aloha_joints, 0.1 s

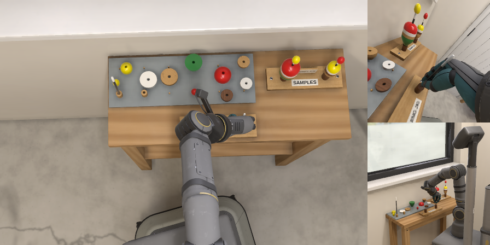R joints -10 3 -21 124 129 -58 -47, 385 -189 73, 22 -14 -97, -34 -94 6, 0, tips 13 34 104, 18 43 105, 3 43 105. Torso joints 443. Camera 187 6 1318, 18 -5 -98, -27 -96 -1
[-0.171, 0.045, -0.371, 2.169, 2.260, -1.013, -0.826, 0.00, 0.013, 0.034, 0.104, 0.018, 0.043, 0.105, 0.003, 0.043, 0.105, 0.443]

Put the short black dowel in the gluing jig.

[-0.170, 0.056, -0.371, 2.172, 2.258, -1.001, -0.815, 0.08, 0.013, 0.027, 0.104, 0.018, 0.052, 0.106, 0.003, 0.052, 0.105, 0.443]
